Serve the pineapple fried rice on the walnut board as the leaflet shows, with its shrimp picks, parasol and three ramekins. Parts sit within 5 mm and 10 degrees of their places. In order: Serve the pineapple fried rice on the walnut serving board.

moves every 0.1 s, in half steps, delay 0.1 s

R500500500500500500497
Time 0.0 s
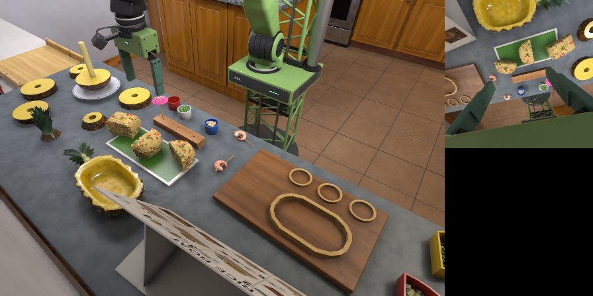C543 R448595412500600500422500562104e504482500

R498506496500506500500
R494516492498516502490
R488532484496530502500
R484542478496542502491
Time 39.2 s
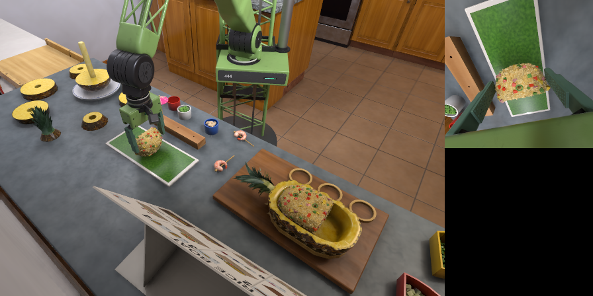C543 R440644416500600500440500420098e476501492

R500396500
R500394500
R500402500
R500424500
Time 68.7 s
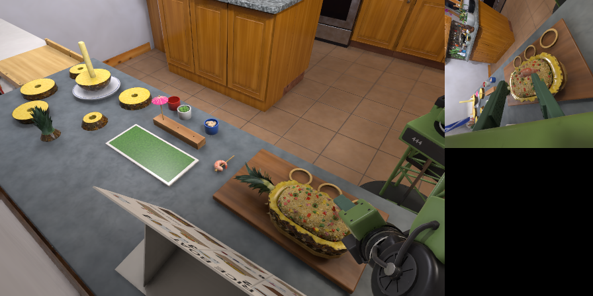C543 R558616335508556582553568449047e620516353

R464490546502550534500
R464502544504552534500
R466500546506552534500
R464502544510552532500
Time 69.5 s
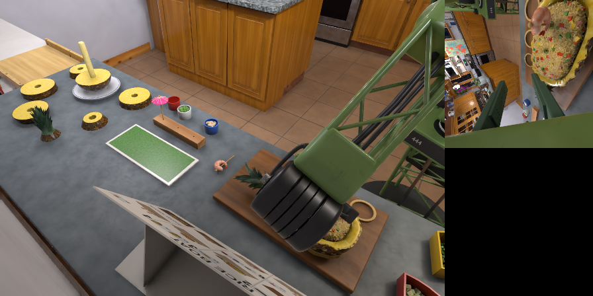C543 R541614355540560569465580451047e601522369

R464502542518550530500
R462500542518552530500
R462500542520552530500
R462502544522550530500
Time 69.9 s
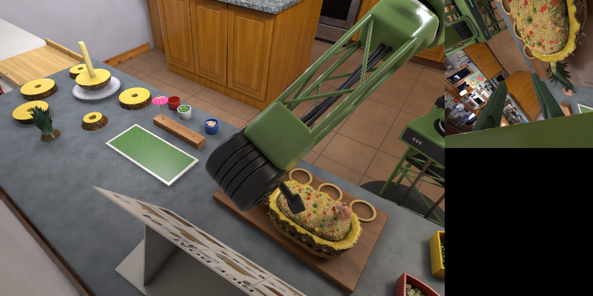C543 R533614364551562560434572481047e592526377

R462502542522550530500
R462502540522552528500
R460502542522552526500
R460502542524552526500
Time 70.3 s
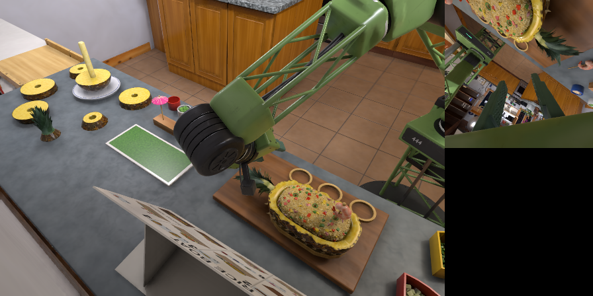C543 R526614371557564551420558516047e585529386

R462502540524552526500
R460508540524552524500
R456518542524552524500
R454542548522554522500
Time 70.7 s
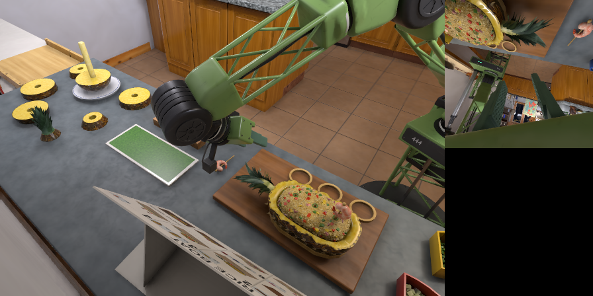C543 R517615380562568539426537556047e578533395

R450568550522554520500
R446590554522552518500
R446600552522550516500
R450600552520548512500
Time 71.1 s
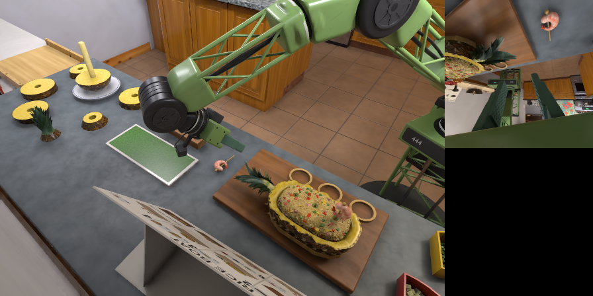C543 R505631391565572525450515585047e567545405

R452598546518544510500
R462582538514534508500
R474558528510524506500
R486532514506514504500
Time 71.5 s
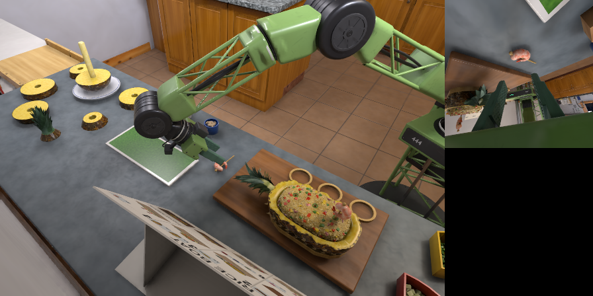C543 R496650400566574515477501597048e558558412

hold
hold
hold
R510518502
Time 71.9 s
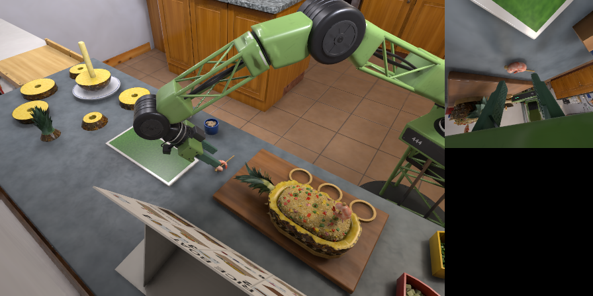C543 R495652401566574513481499598047e557559413

R520536504
R522540504
R516530502
R510520500498500500500
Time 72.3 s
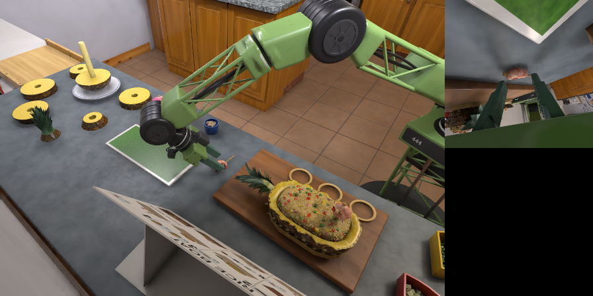C543 R499659402566574513481499598048e557558413

R506512500498500500496
R504506502
hold
hold
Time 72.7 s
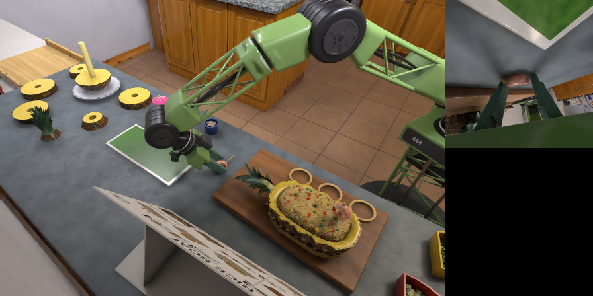C543 R500662402566574513481500598043e557558413

R500500500500500500492
hold
hold
hold
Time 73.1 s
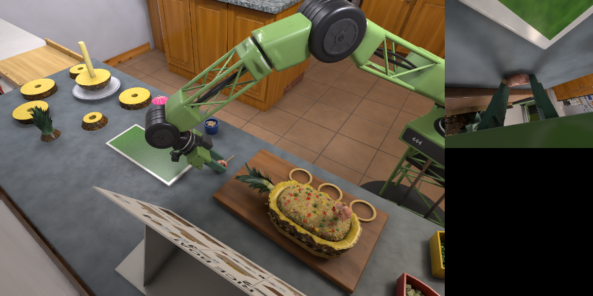C543 R500662402566574513481500598038e557558413

R500500500500500500497
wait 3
R500496498
R500476498
R500456500
R500448502
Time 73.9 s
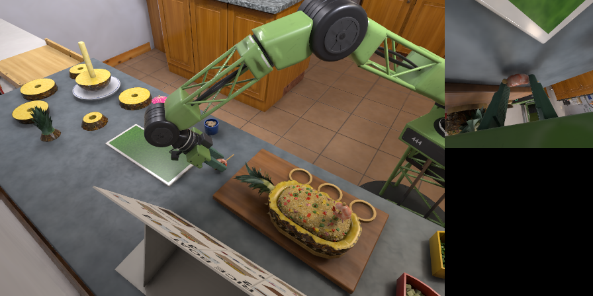C543 R500657402566574513481500598038e559556413

R500454500
R500472500
R500490500
R500500500
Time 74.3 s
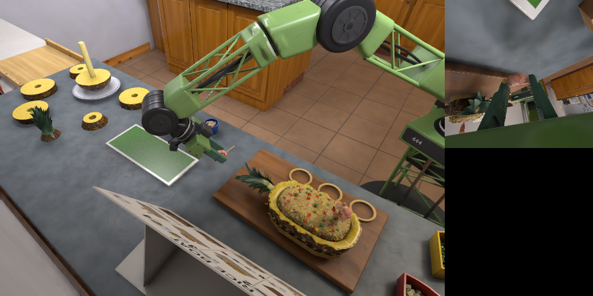C543 R500650402566575513481500598038e560552414

hold
R502496498500498500500
R508474492494486498500
R516448484488470494500
R526424476484456492500
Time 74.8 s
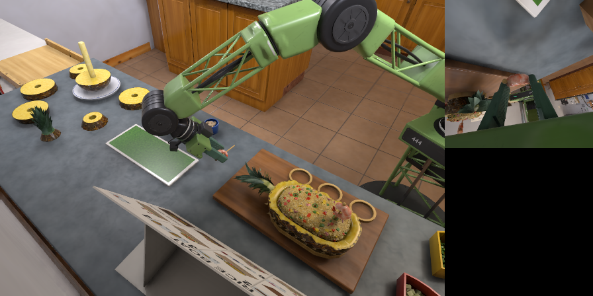C543 R501647401565574515474504596038e563549411

R530414472480450488500
R532406470478446484500
R530412472478446482500
R532422470478446480500
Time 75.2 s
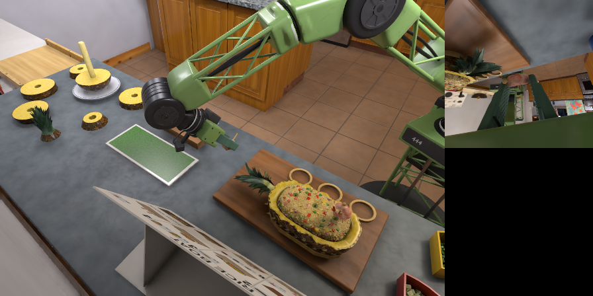C543 R507628395564571529441521578038e571538404

R532432472478446478500
R530452470478448476500
R528472472478448474500
R526488472478448474500
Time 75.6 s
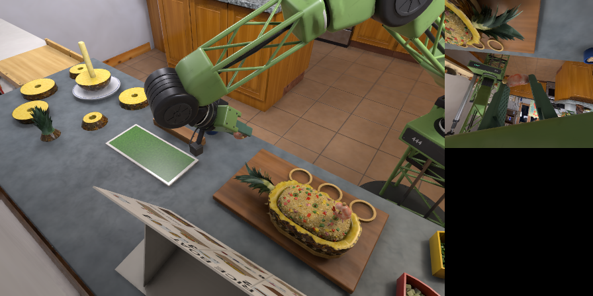C543 R514615389561567542422544545038e578532396

R526496472476450474500
R526500472476450472500
R524500474478450472500
R526498472478450472500
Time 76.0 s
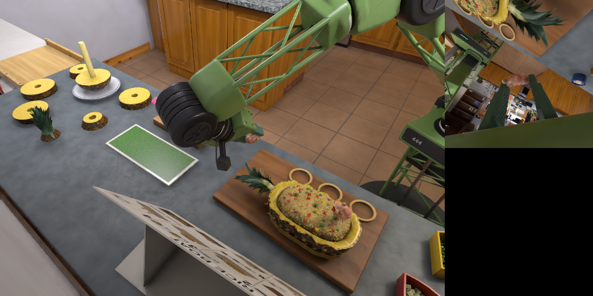C543 R520615383556563554424564505038e583529389

R526496472478450472500
R524498472480450472500
R524500472480450470500
R524500470482450470500
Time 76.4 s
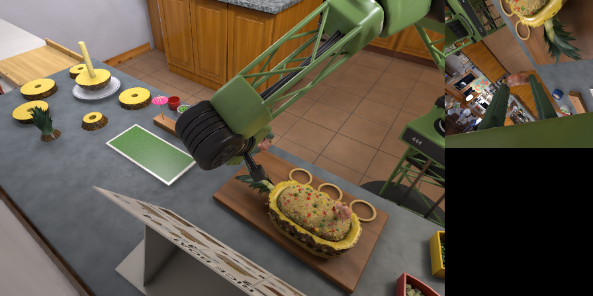C543 R526614377547561564444577468038e590525382

R524500470482450470500
R524500470484450470500
R524498472484448470500
R524498470486448468500
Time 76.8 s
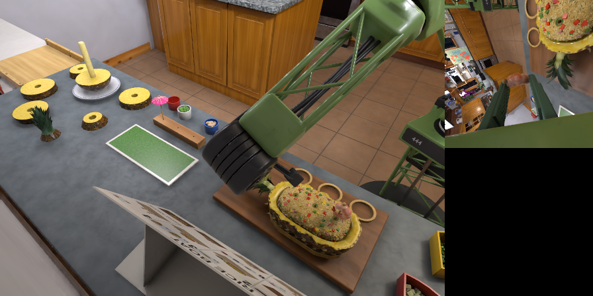C543 R531614371535559572480580444038e598521376

R522498470488450468500
R522500470492450468500
R524500470494448468500
R522502468496450468500
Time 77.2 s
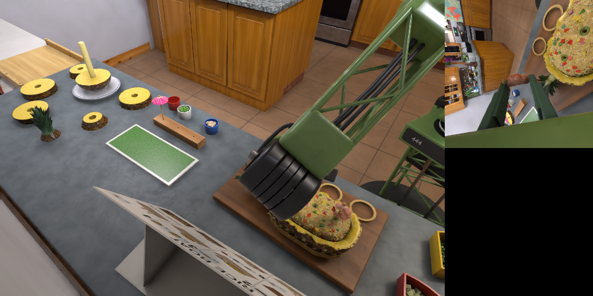C543 R536614365521558579523575438038e606517370

R520504468498454470500
R520514472500462474500
R518520478500472480500
R510516488500484488500
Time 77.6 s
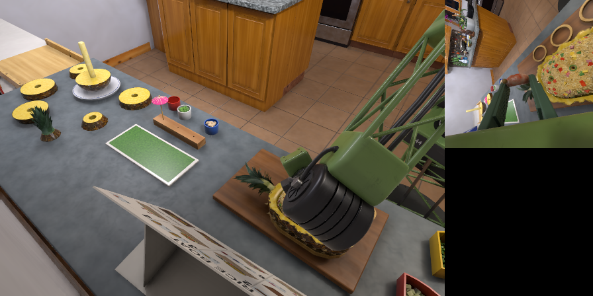C543 R541617358506555583558566452038e611515364

hold
hold
hold
R500516500
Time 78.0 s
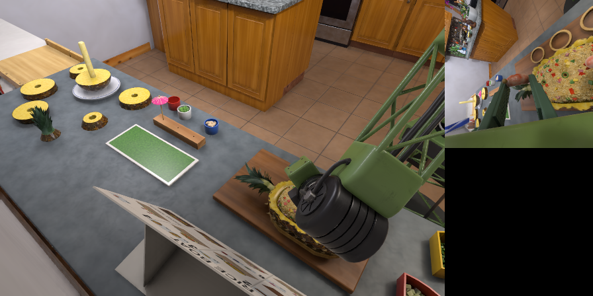C543 R541617357505555583561564453038e612515364

R500532500
R498542500
R500540500500498500500
R500534500
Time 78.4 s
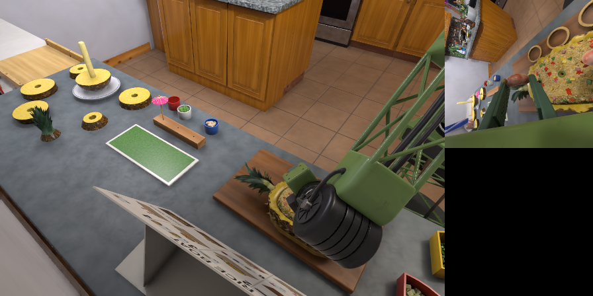C543 R541624357505555583561564453038e609519362

R500526500
R500516500
R500510500
hold
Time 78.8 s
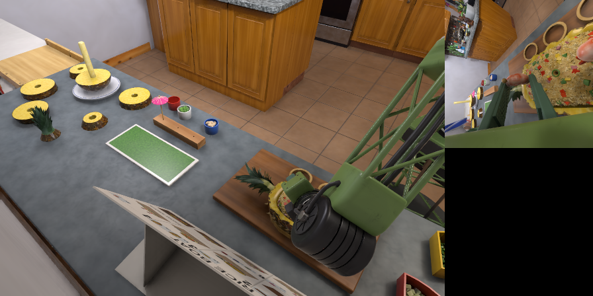C543 R541629357505555583561564454037e608521361

hold
R500500500
hold
R500500500500500500510
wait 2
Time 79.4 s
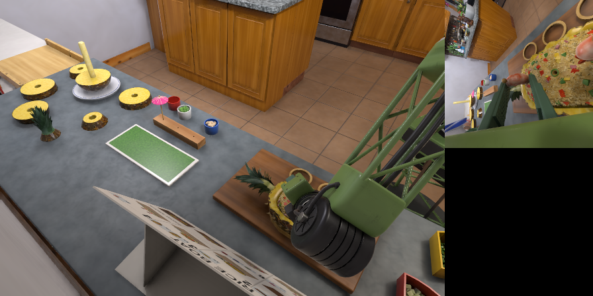C543 R541629357504555583561564454041e608521361

hold
hold
hold
hold
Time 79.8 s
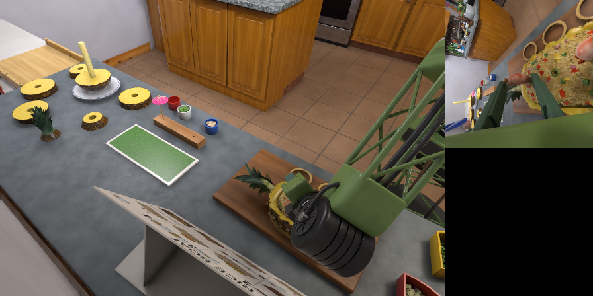C543 R541629357504555583561564454048e608521361

hold
R498488482
R498474464
R498462458
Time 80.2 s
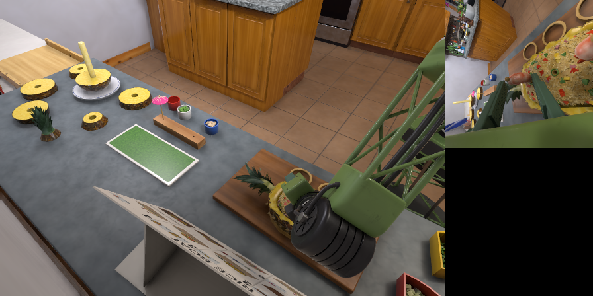C543 R541628355505555583561564454048e609521359

R500450470
R510432492
R524418516
R534414536
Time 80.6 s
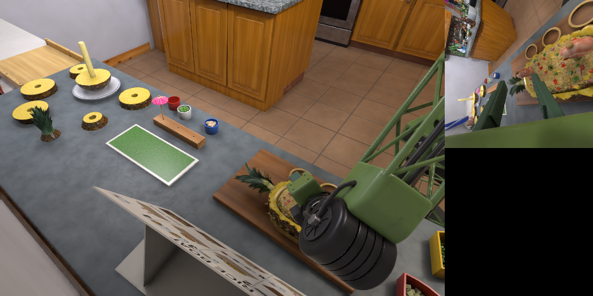C543 R543615351504556583561564454048e615515362

R536422544
R532438538
R522458526
R510480512
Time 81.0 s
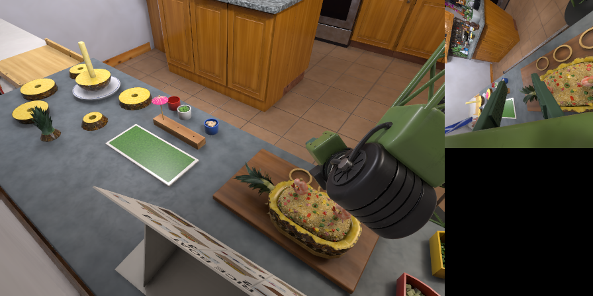C543 R550600359504556583561564454048e623504370

hold
hold
hold
hold
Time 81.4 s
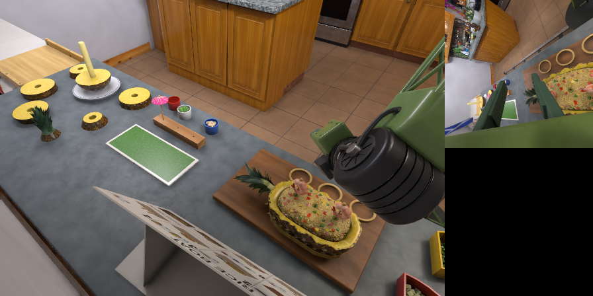C543 R550598360504556583561564454048e623503370

R500510500e502510500
R500526500e502526500
R500540500e500540500
R500544500e500542500
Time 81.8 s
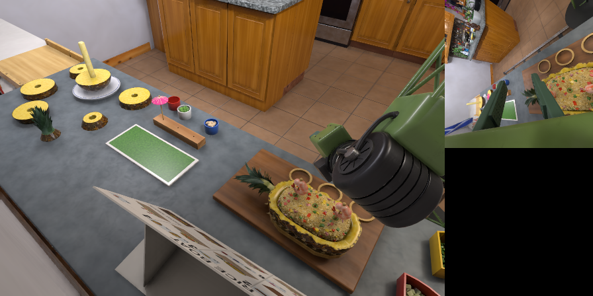C543 R550602360504555583561564454048e623508370

R500540500e502540500
R500526500e502528500
hold
hold
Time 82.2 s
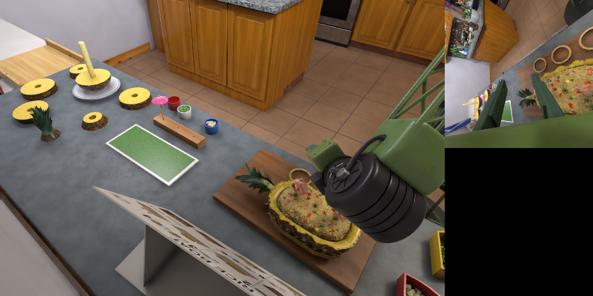C543 R550609360504555583561564454048e623514370

hold
hold
hold
B500500497
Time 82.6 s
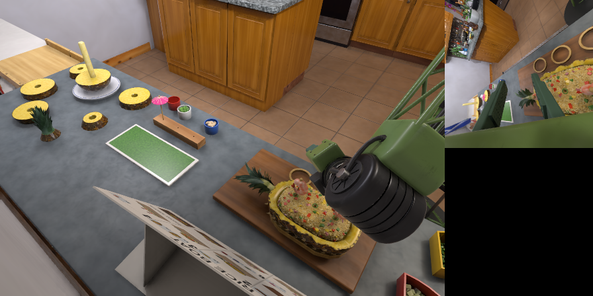C543 R550609360504555583561564454048e623514370

B499503488
B497508473
B495512458
B493516445
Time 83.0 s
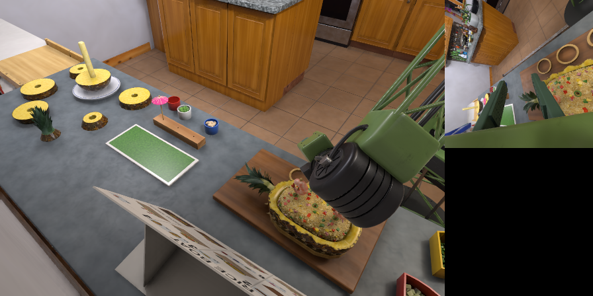C543 R546609374512555582556564448048e620514376

B491518436
B489519431
B488519429
B487518431
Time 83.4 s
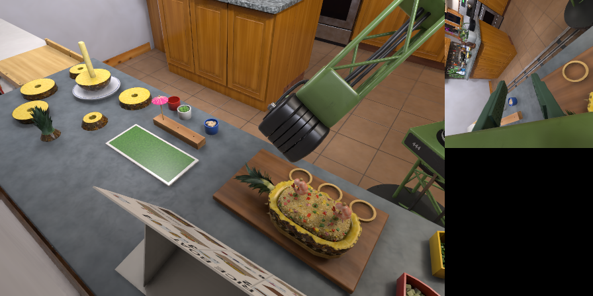C543 R542609403527555579546564439048e615514393

B488515437
B490512448
B492508460
B494505475
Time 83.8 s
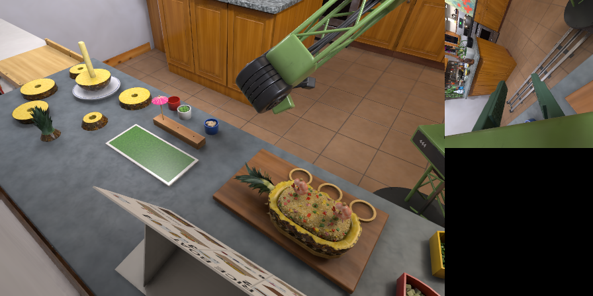C543 R544609430539556573536564432048e614514408

hold
hold
hold
hold
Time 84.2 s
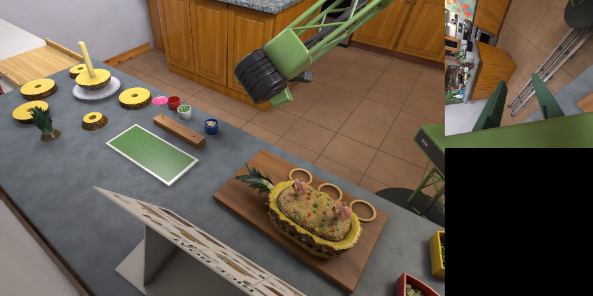C543 R544609432540555573535564432048e614514410

R498502502498502500492
R492508508488508506500
R486518516476516510486
R480524524464526514500
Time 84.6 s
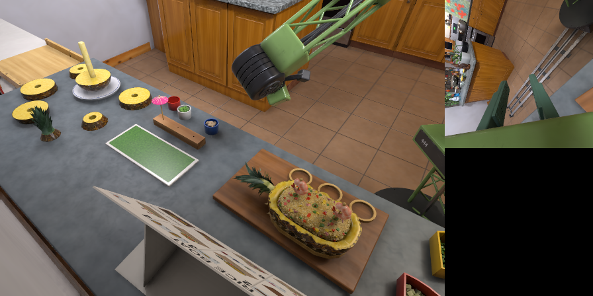C543 R543611434543563565528559424032e614514413

R472530526458532516490
R470530528454536518500
R468528526454540518495
R464526526456542516500
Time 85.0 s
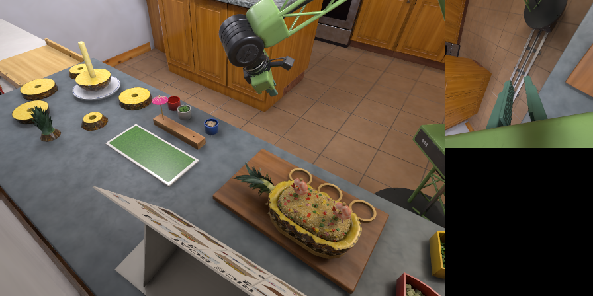C543 R536617439546584529500533406019e611514428

R462526522458544514500
R460524520460546516500
R458520520462546516500
R456518518462548516500
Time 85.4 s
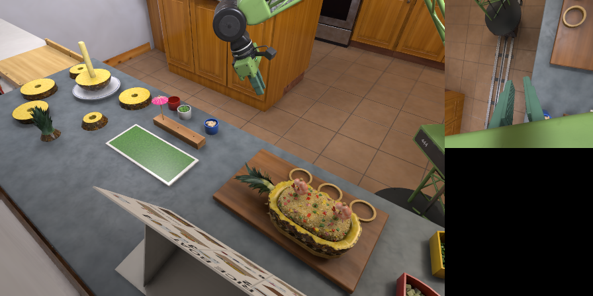C543 R527623444538591484462499407019e608517444

R452520516464550514500
R450516516466552514500
R446516514468552514500
R444514514470554512500
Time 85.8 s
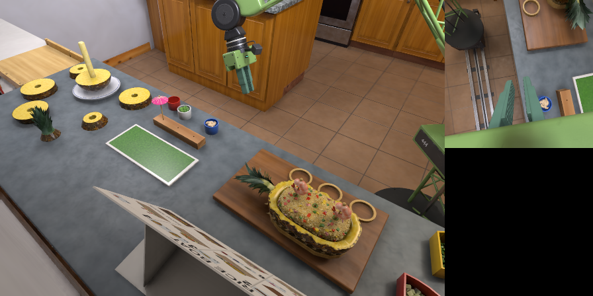C543 R517626447521587455436477427019e606520457

R440514512470554510500
R438516512472556508500
R438516512474558506500
R436514512476558506500
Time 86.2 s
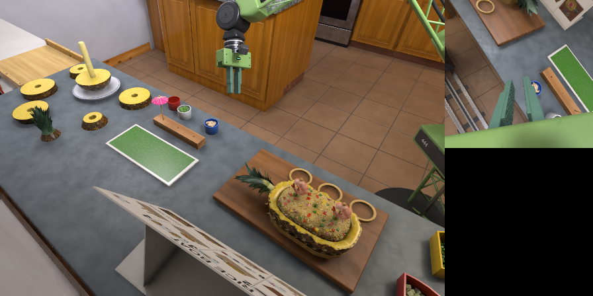C543 R504629449493576435415462465019e605523466

R434512512478558506500
R434512510478558504500
R432514510476558500500
R430514507478558500500
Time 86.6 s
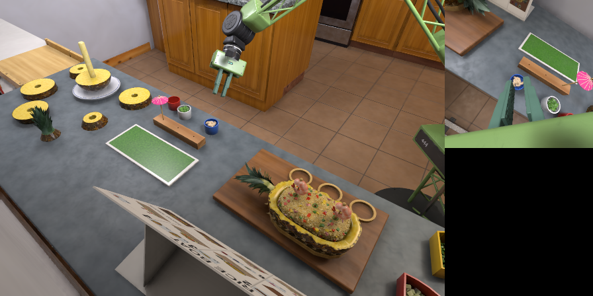C543 R489632451464564432410458509019e604525469

R430516507478558498500
R432514506478558496500
R430518507478558494500
R430516505478558494500
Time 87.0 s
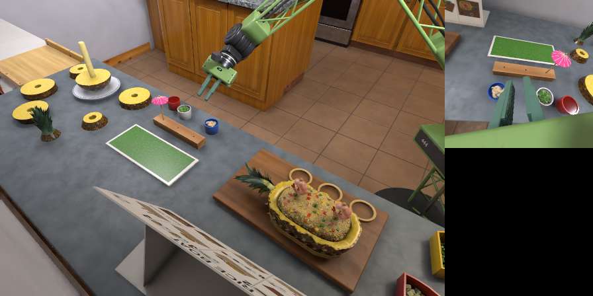C543 R474635453439556444421467552019e601528467

R430516507476558494500
R430516505474558492500
R430516505474558492500
R432516504474556496500
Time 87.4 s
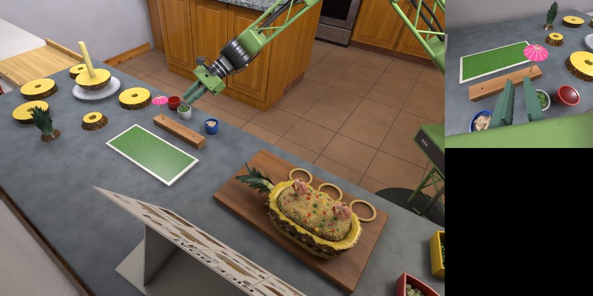C543 R459638455423551463449484584019e595532461

R438516504474552498500
R450514504478542500500
R462508502484532500500
R480504500492518500500
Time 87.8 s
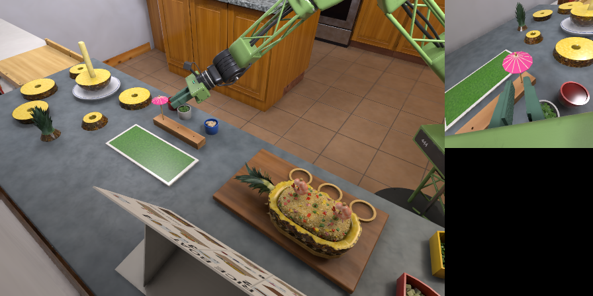C543 R448641456414548481477499597019e590537455

hold
hold
hold
hold
hold
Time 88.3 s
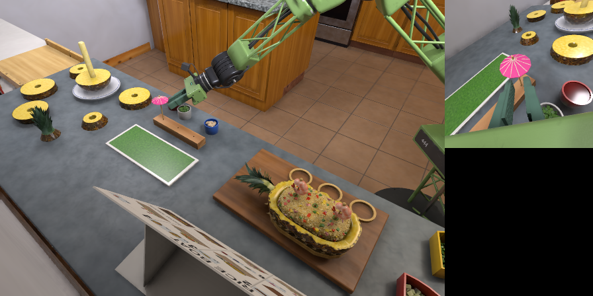C543 R447641455414548482480500598019e590537455

hold
R498500498
hold
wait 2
R484508496496500498500
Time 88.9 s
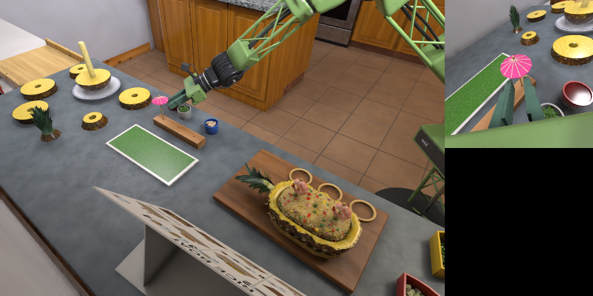C543 R447641455414548482480500598019e590537454

R466518492492500496500
R462524492494500496500
R470516494
R482508496
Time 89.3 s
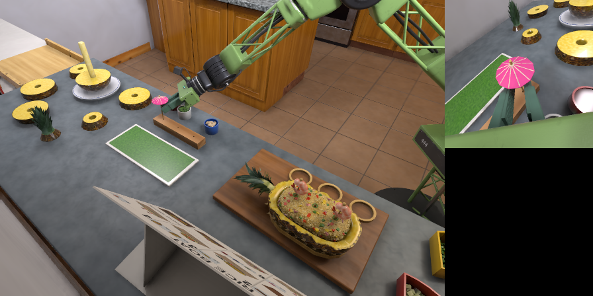C543 R440645453415549481480504598019e585544454

R490506498
R496500500
hold
hold
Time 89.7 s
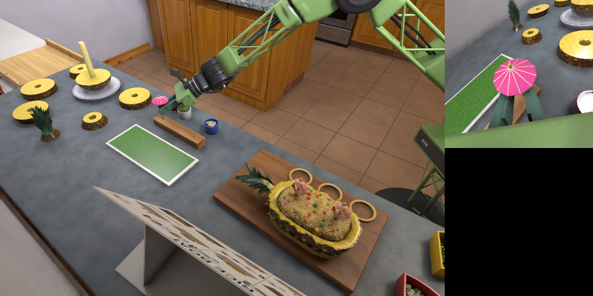C543 R439646453415549481480504598019e584545454

R500500500500500500481
R500500500
hold
hold
